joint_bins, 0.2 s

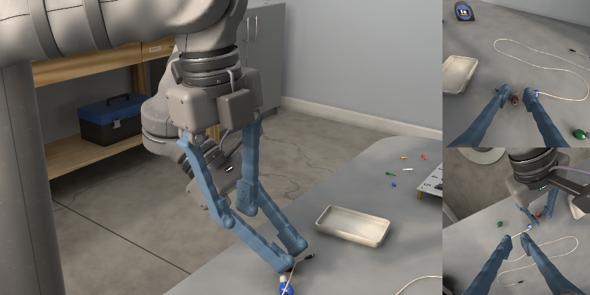R joints 79 19 -72 66 -142 109 26, 682 -103 954, 13 9 -99, 30 95 13, 18. L joints 91 1 -130 79 -164 70 99, 707 -7 849, 80 6 -60, 8 -100 0, 29. Camera 973 -525 1251, -55 74 -39, 80 59 0

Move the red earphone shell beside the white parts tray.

128 128 128 128 128 128 128 37 128 127 125 127 128 126 132 60
